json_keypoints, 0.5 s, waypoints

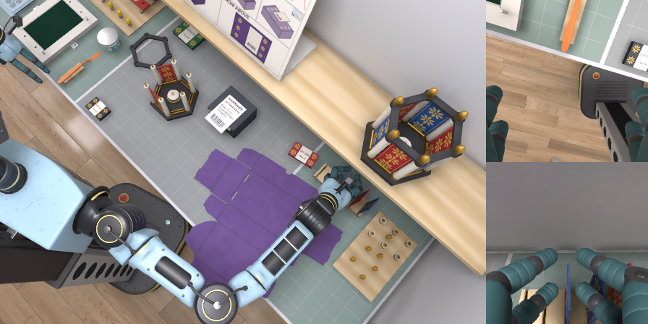R 483 -674 135, 81 -23 -53, -28 -96 0, 16, tips 19 -16 131, 19 16 131, -19 16 131, -19 -16 131. L 326 321 190, 0 0 -100, 0 -100 0, 112, tips 19 66 131, 19 -66 131, -19 -66 131, -19 66 131. Base. Camera 121 -524 1154, 25 13 -96, 47 -88 0
{"right": {"points": [385.1, -646.2, 199.0, 487.5, -657.1, 134.9, 477.6, -691.5, 134.9], "thumb": [18.7, -16.0, 131.4], "index": [18.6, 16.0, 131.0], "middle": [-18.6, 15.7, 131.2], "ring": [-18.6, -16.2, 130.9]}, "left": {"points": [326.0, 321.4, 310.0, 325.9, 255.5, 190.0, 325.8, 387.2, 190.0], "thumb": [18.6, 66.1, 131.1], "index": [18.6, -66.1, 131.0], "middle": [-18.6, -66.1, 131.0], "ring": [-18.6, 66.1, 131.0]}, "base": [0.0, 0.0, 0.000]}

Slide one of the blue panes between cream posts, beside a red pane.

{"right": {"points": [385.7, -645.2, 197.7, 488.2, -656.0, 133.6, 478.2, -690.5, 133.6], "thumb": [18.7, -16.6, 131.5], "index": [18.6, 16.7, 131.1], "middle": [-18.6, 7.7, 129.2], "ring": [-18.6, -8.2, 128.9]}, "left": {"points": [326.1, 321.7, 309.8, 325.9, 255.8, 189.8, 325.8, 387.5, 189.8]}, "base": [-0.1, -0.2, 0.000]}
